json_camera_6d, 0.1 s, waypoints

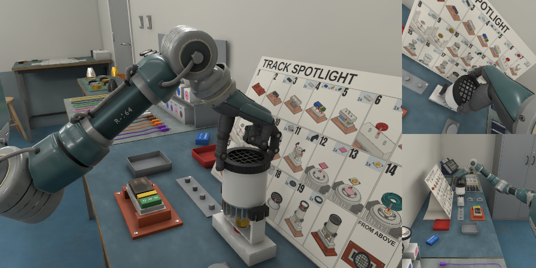R 77 43 591, 3 94 34, 91 -17 38, 81, tips 15 1 126, 24 96 126, 6 97 125, -10 43 56, -22 42 51. Base. Camera 422, -3 -94 -34
{"arm": {"position": [0.077, 0.043, 0.591], "rotation": [-0.413, -0.299, 0.860, 0.910, -0.168, 0.379], "gripper": 0.081, "thumb": [0.015, 0.001, 0.126], "index": [0.024, 0.096, 0.126], "middle": [0.006, 0.097, 0.125], "ring": [-0.010, 0.043, 0.056], "little": [-0.022, 0.042, 0.051]}, "base": [0.000, 0.000, 0.000]}

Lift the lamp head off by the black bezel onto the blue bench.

{"arm": {"position": [0.077, 0.045, 0.592], "rotation": [-0.414, -0.300, 0.859, 0.910, -0.169, 0.380], "gripper": 0.066, "thumb": [0.018, 0.057, 0.117], "index": [0.022, 0.065, 0.126], "middle": [0.006, 0.064, 0.120], "ring": [-0.011, 0.042, 0.056], "little": [-0.021, 0.041, 0.052]}, "base": [0.000, 0.000, 0.000]}
